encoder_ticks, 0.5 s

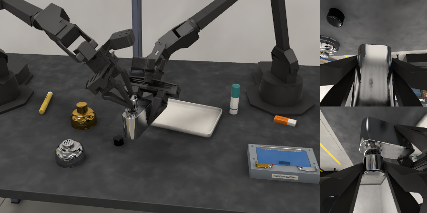R joints 50 24 73 29 53 -50, 376 21 181, 4 64 -77, -100 5 -2, 31. L joints 70 17 105 -60 40 89, 332 41 97, 68 -27 -68, 38 92 2, 39. Camera 1107 123 602, -86 -4 -52, -4 100 -2
2612,2323,2883,2375,2645,1482,31,2849,2241,3247,1371,2498,3066,39

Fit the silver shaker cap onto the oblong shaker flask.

2612,2324,2889,2378,2638,1479,26,2849,2241,3247,1371,2498,3066,35
